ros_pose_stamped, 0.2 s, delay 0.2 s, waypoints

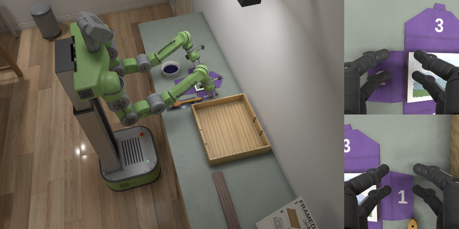R 654 -82 48, 38 16 -91, 0 -98 -18, 34, tips 18 -25 147, 18 25 146, -18 24 146, -18 -25 147. L 645 147 47, 37 -23 -90, -1 -97 24, 34, tips 18 25 147, 18 -25 147, -18 -25 147, -18 25 146. Base. Camera 197 -1199 1429, 10 59 -80, 97 -25 -7
right_pose: {position: {x: 0.6541, y: -0.0815, z: 0.0477}, orientation: {x: -0.978, y: 0.019, z: -0.191, w: 0.086}}
right_gripper: {position: 0.0335}
right_thumb: {thumb_x: 0.0184, thumb_y: -0.0250, thumb_z: 0.1466}
right_index: {index_x: 0.0184, index_y: 0.0246, index_z: 0.1463}
right_middle: {middle_x: -0.0184, middle_y: 0.0244, middle_z: 0.1464}
right_ring: {ring_x: -0.0184, ring_y: -0.0247, ring_z: 0.1465}
left_pose: {position: {x: 0.6446, y: 0.1472, z: 0.0471}, orientation: {x: 0.975, y: 0.019, z: 0.188, w: 0.121}}
left_gripper: {position: 0.0338}
left_thumb: {thumb_x: 0.0184, thumb_y: 0.0247, thumb_z: 0.1466}
left_index: {index_x: 0.0184, index_y: -0.0251, index_z: 0.1465}
left_middle: {middle_x: -0.0184, middle_y: -0.0251, middle_z: 0.1465}
left_ring: {ring_x: -0.0184, ring_y: 0.0248, ring_z: 0.1464}
base: {forward: 0.0000, left: 0.0000, turn_left: 0.000}

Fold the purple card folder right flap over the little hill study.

right_pose: {position: {x: 0.6543, y: -0.0801, z: 0.0273}, orientation: {x: -0.977, y: 0.023, z: -0.193, w: 0.085}}
right_gripper: {position: 0.0334}
right_thumb: {thumb_x: 0.0184, thumb_y: -0.0246, thumb_z: 0.1467}
right_index: {index_x: 0.0184, index_y: 0.0249, index_z: 0.1464}
right_middle: {middle_x: -0.0184, middle_y: 0.0248, middle_z: 0.1465}
right_ring: {ring_x: -0.0184, ring_y: -0.0251, ring_z: 0.1466}
left_pose: {position: {x: 0.6446, y: 0.1471, z: 0.0470}, orientation: {x: 0.974, y: 0.017, z: 0.190, w: 0.120}}
left_gripper: {position: 0.0343}
left_thumb: {thumb_x: 0.0184, thumb_y: 0.0249, thumb_z: 0.1466}
left_index: {index_x: 0.0184, index_y: -0.0254, index_z: 0.1466}
left_middle: {middle_x: -0.0184, middle_y: -0.0254, middle_z: 0.1466}
left_ring: {ring_x: -0.0184, ring_y: 0.0254, ring_z: 0.1466}
base: {forward: 0.0000, left: -0.0001, turn_left: 0.000}
